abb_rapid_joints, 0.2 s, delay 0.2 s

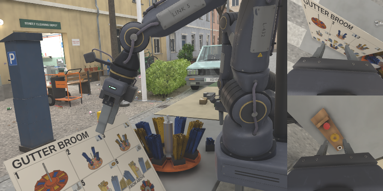R joints 18 27 -33 130 4 12 -111, 248 -398 59, 0 0 -100, 87 -49 0, 49. L joints 28 -9 -7 114 -15 41 -9, 346 461 303, 37 15 -92, 37 -93 0, 66. Torso joints 570. Base. Camera -47 905 473, 52 -84 -18, -85 -52 -6
T_ROB_R: MoveAbsJ [18.2,27.0,-33.1,130.4,4.3,11.6,-111.0], vmax, fine, tool0;
T_ROB_R: g_MoveTo 49.1;
T_ROB_L: MoveAbsJ [28.1,-8.6,-7.1,113.6,-15.4,41.1,-9.0], vmax, fine, tool0;
T_ROB_L: g_MoveTo 66.0;
Set_torso [570.5];
Set_base [0.0,0.0,0.0];

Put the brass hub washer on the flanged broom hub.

T_ROB_R: MoveAbsJ [25.1,33.3,-26.6,129.3,5.6,5.5,-112.0], vmax, fine, tool0;
T_ROB_R: g_MoveTo 42.1;
Set_base [0.0,0.2,0.0];
